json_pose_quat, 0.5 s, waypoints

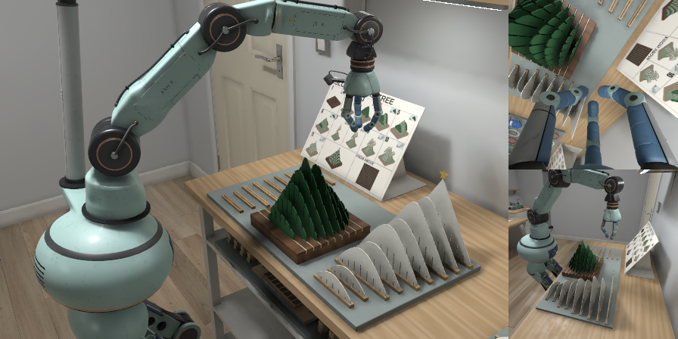R 571 -179 279, 0 0 -100, 100 0 0, 18, tips 0 -17 146, 15 8 147, -15 8 147. Base. Camera -307 -1195 797, 43 79 -43, 86 -50 -5
{"arm": {"position": [0.571, -0.179, 0.279], "rotation": [0.000, 0.707, 0.707, 0.003], "gripper": 0.018, "thumb": [0.000, -0.017, 0.146], "index": [0.015, 0.008, 0.147], "middle": [-0.015, 0.008, 0.147]}, "base": [0.000, 0.000, 0.000]}

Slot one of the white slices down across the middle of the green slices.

{"arm": {"position": [0.571, -0.180, 0.279], "gripper": 0.019, "middle": [-0.016, 0.008, 0.147]}, "base": [0.001, -0.062, 0.000]}
